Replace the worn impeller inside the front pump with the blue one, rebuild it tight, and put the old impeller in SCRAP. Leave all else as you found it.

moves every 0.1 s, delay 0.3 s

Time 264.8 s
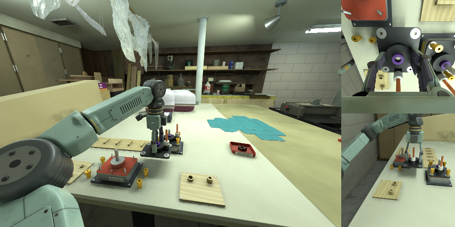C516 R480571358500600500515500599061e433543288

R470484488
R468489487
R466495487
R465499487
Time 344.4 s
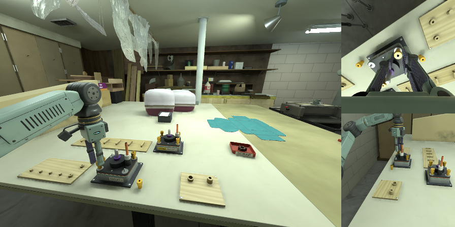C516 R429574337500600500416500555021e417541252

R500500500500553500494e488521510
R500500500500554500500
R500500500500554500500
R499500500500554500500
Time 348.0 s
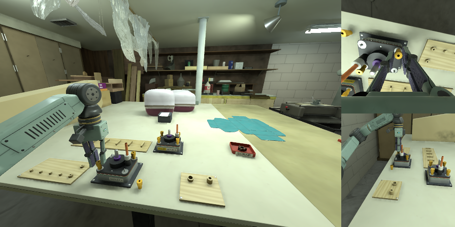C516 R429574337500600500400500494023e410555258

R499500500500447500500
R499500500500447500500e504492496
R500500500500446500500
R500500500501447500500e500499498
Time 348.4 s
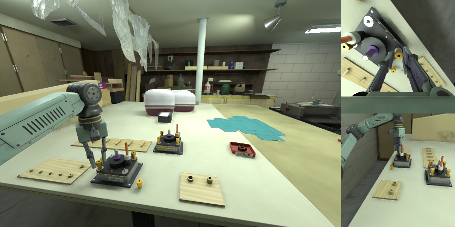C516 R429574337499600500428500430023e414547255

R500500500501448500500e499502499
R500500500500448499500e499502500
R500500500500447500500e499501501
R500500500500446500500e500499500
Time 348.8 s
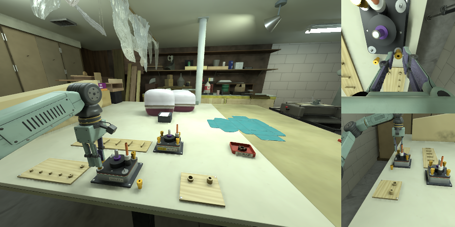C516 R429574337499600500500500400023e415544253

R500500500500448500500e499502501
R500500500500447500500e500501500
R500500500500448500500e500500500
R500499500500447500500e499501500
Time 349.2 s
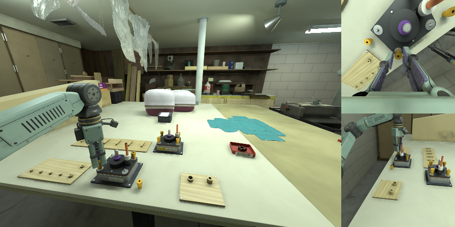C516 R429574337500600500571500430023e415544253

R500500500500448500500e500500500
R500501500500446500500e500501501
R500500500500447500500e502497498
R500500500500447500500e501499499
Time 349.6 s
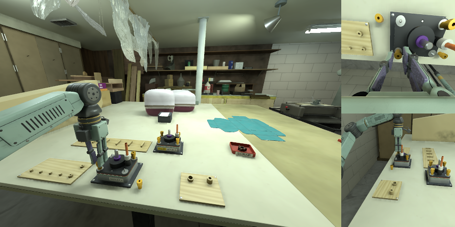C516 R429574337500600500600500502023e415545253

R500500500500447500500e500499500
R500500500500448500500e499501500
R500500500500448500500e499502501
R500500500500448500500e501499500
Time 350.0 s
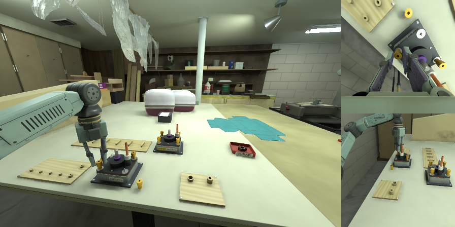C516 R429574337500600500567500574023e415544253

R500500500500448500500e500501501
R500500500500451500491e501498499
R500500500500468500500
R501499499500489500500
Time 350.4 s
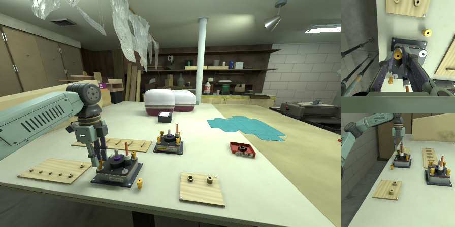C516 R429574337500600500494500600023e415544253

R500499501500519500500
R500499501500542500500
R500499500500551500494
R500499501500554500500
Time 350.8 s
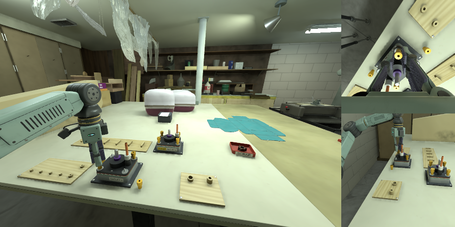C516 R429574336500600500449500586018e416543252

R500499501501555500500e491521511
R500499501501553499500
R500500501500553499500e497508505
R500500501500553500500e500500500
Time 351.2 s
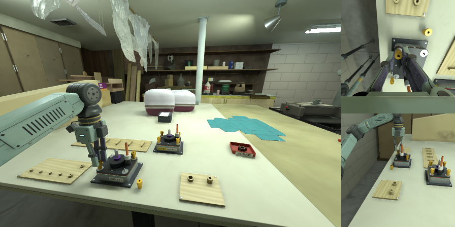C516 R429574336499600499517501598018e412550256

R500500501501553500500e500500500
R500499501500554500500e500500500
R500500501500553500500e500500500
R501500501500553500500e500500500
